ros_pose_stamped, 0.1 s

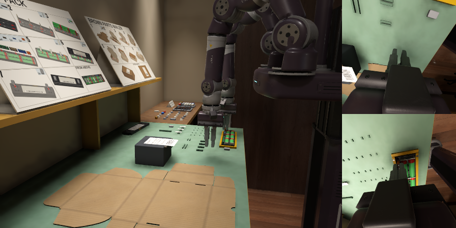R 257 -280 41, 1 -1 -100, -100 1 -1, 5. L 306 53 57, 0 0 -100, -100 1 0, 13. Base. Camera 226 1053 384, 23 -95 -21, -97 -23 1
right_pose: {position: {x: 0.2569, y: -0.2801, z: 0.0410}, orientation: {x: -0.705, y: 0.710, z: -0.005, w: 0.000}}
right_gripper: {position: 0.0049}
left_pose: {position: {x: 0.3055, y: 0.0531, z: 0.0569}, orientation: {x: -0.704, y: 0.710, z: 0.003, w: 0.000}}
left_gripper: {position: 0.0129}
base: {forward: 0.0000, left: 0.0000, turn_left: 0.000}

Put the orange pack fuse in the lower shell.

right_pose: {position: {x: 0.2570, y: -0.2800, z: 0.0381}, orientation: {x: -0.704, y: 0.710, z: -0.006, w: 0.000}}
right_gripper: {position: 0.0000}
left_pose: {position: {x: 0.3053, y: 0.0529, z: 0.0571}, orientation: {x: -0.704, y: 0.710, z: 0.002, w: 0.000}}
